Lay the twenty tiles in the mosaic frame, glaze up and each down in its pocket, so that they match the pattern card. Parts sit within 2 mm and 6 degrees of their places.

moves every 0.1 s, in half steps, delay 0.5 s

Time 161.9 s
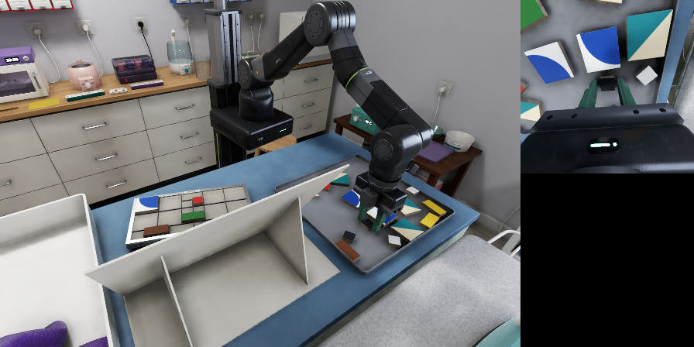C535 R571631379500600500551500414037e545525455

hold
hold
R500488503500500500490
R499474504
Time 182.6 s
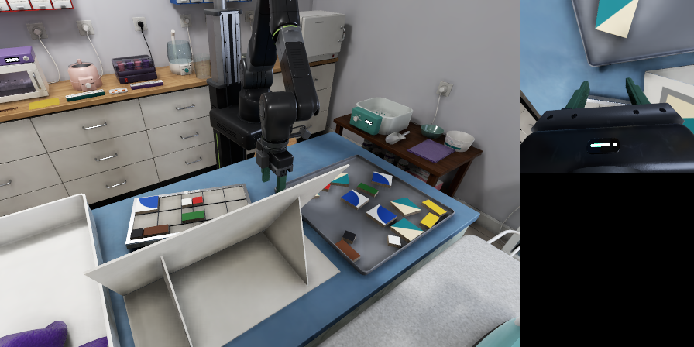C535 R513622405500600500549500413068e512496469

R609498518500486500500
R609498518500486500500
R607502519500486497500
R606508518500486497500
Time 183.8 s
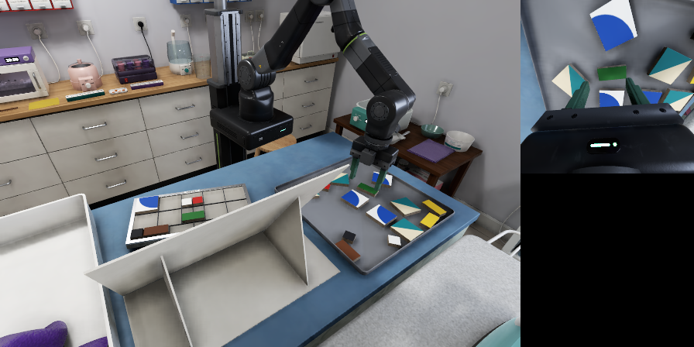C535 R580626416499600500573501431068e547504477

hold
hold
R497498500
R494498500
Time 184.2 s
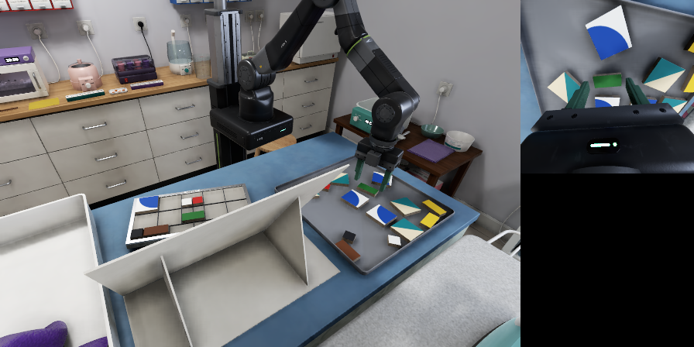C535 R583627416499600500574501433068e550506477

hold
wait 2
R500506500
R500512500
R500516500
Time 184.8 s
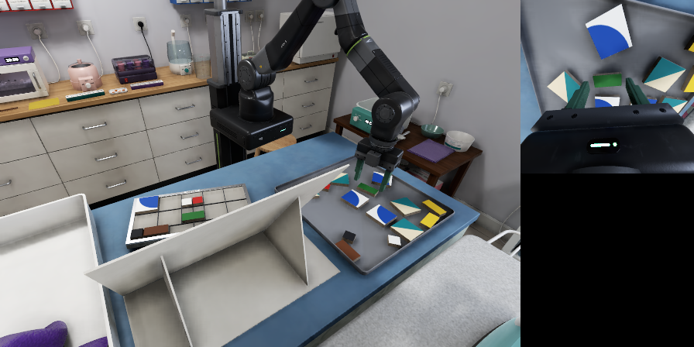C535 R582627416499600500574501433068e549506477

R500514500
R499512501
R499508501
hold
hold
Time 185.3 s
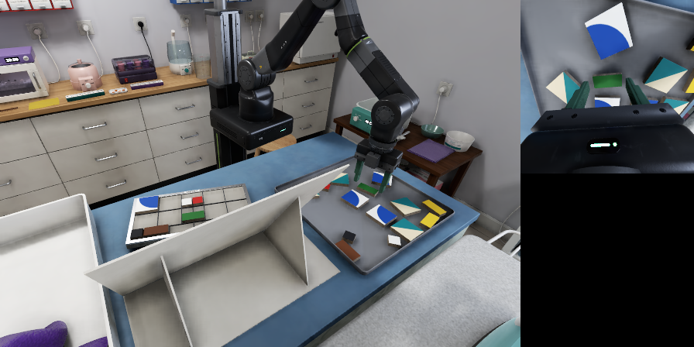C535 R582628416499600500574501433068e550507476

R499498501500502500486
hold
hold
hold
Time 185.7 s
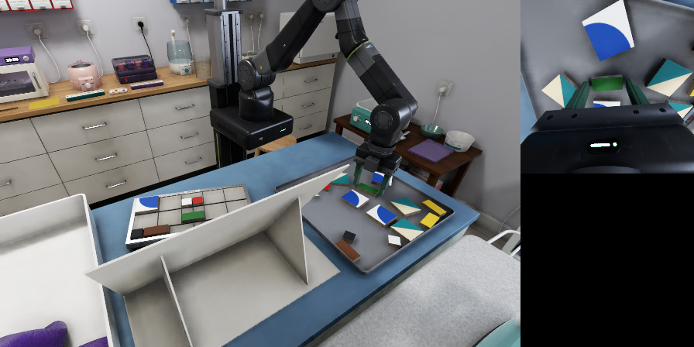C535 R582631416499600500574501433068e551508475

hold
hold
R500488503499500499490
R499476501499498499490
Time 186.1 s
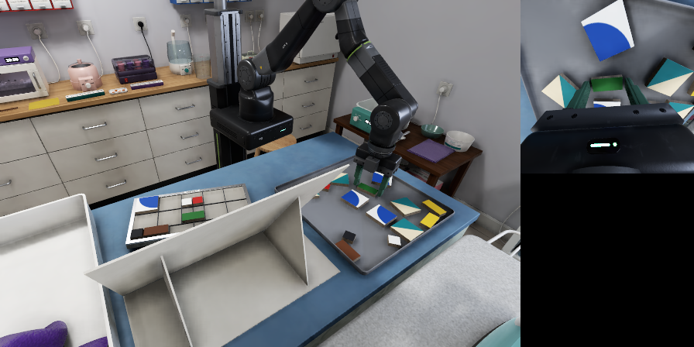C535 R582631416499600500573501432057e551508475

R490458501500498500490
R477448500500496500500
R449458496500488500500
R422478494500482500500
R403492491500478500500
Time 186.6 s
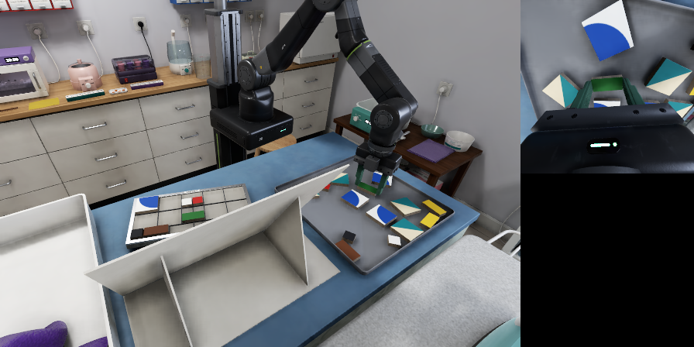C535 R582630416500600500573500432056e551508475

R393496492500476500500
R390498492500478500500
R388498494501478501500
R390498492500476503500
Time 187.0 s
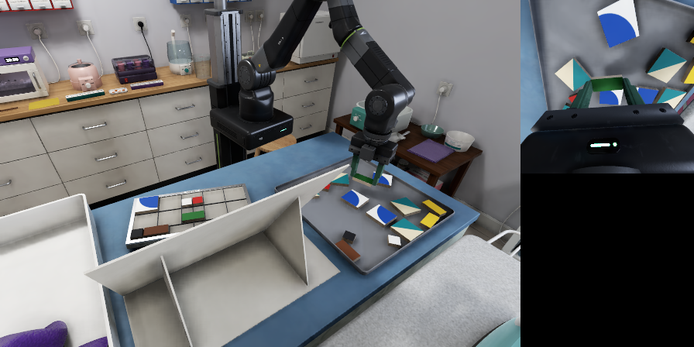C535 R575621415500600500578500437056e545502478

R390500492499476501500
R390500492500478500500
R390498492500478500500
R390498492500476503500
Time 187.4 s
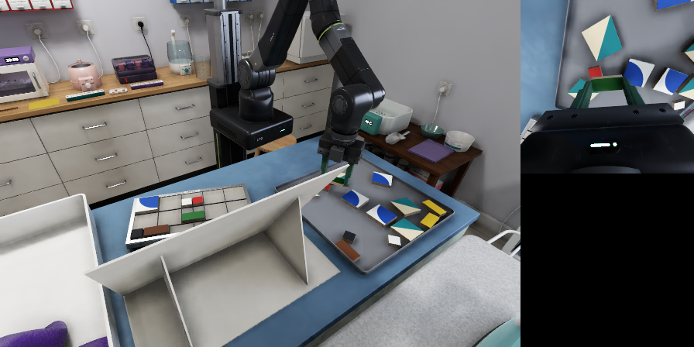C535 R552621413501600500587500451056e534497476

R390498492500476503500
R391498494500478500500
R391498494500478500500
R390498492499476501500
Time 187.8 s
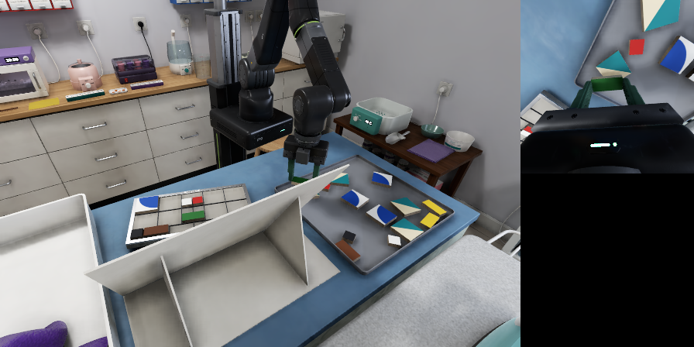C535 R528621411501600500594500467056e522494474

R390498492499476501500
R390498495499478501500
R391498494500478503500
R391500494501476501500
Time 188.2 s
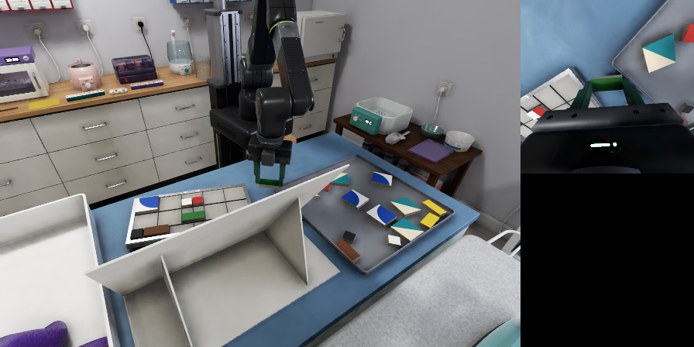C535 R505621409501600500599499483056e510494471

R394504494500476500500
R400510494499478501500
R411514494499480501500
R439512497499486501500
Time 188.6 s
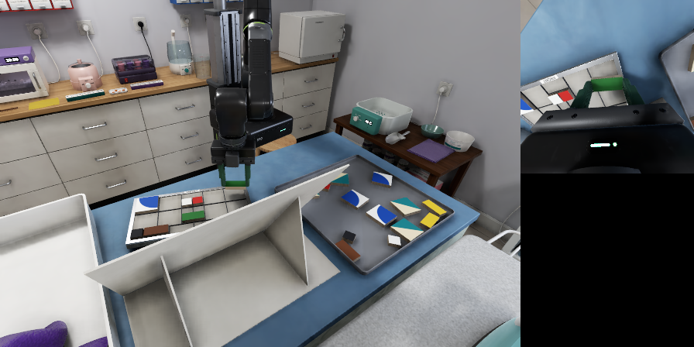C535 R481621407500600500600500501056e498494469

R469508499500492500500
R490502501
hold
hold
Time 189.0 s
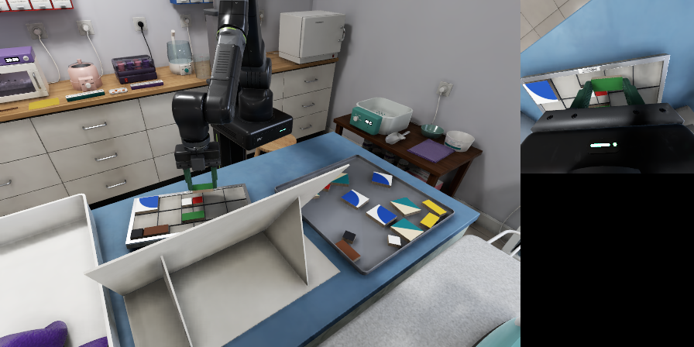C535 R459623405500600500598500518056e486498466

hold
hold
hold
R503498503
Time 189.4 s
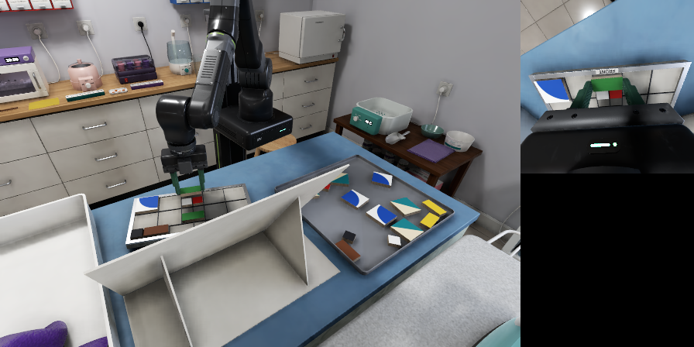C535 R452624404500600500597500523056e481500463

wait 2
R501498501
hold
R501498501499500501507
R501504501
R501510501500500500500
R501512501
R500512503
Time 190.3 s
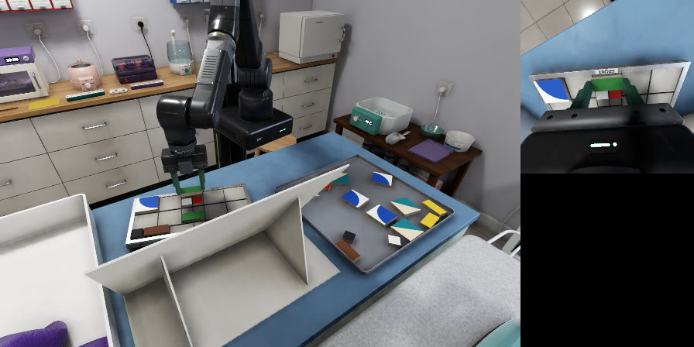C535 R452624404500600500597500523056e481500464

R500508503
R500506503
hold
hold
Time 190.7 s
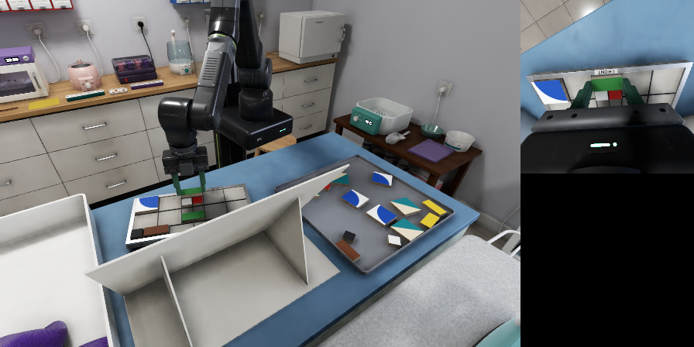C535 R453626404500600500597500523056e481501462

hold
R501498501500500500510
R501498501500500500505
hold
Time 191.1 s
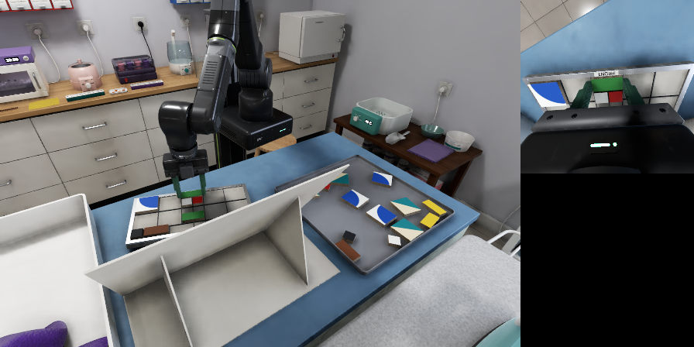C535 R453628404500600500597500523057e481502462

hold
hold
hold
hold
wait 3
